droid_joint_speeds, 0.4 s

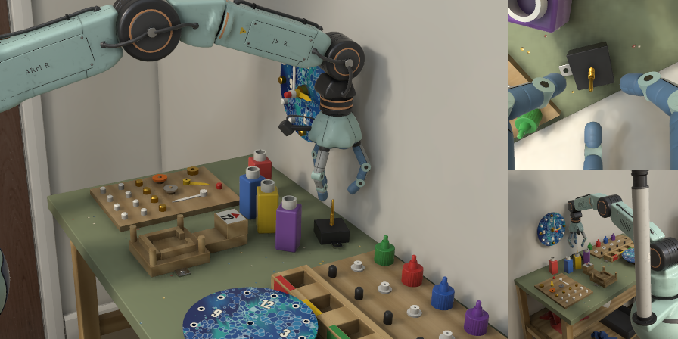R joints 11 59 43 1 70 -40, 661 -127 107, 0 0 -100, 88 48 0, 55, tips 0 -36 147, 31 18 147, -31 18 146. Torso joints 278. Base. Camera -145 -1325 779, 43 81 -41, 88 -47 1

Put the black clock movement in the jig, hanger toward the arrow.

[0.01, 0.11, 0.00, 0.00, -0.11, -0.01, 0.79, 0.000, 0.030, -0.005, -0.032, -0.018, -0.007, 0.028, -0.018, -0.006, 0.000, 0.000, 0.000, 0.000]
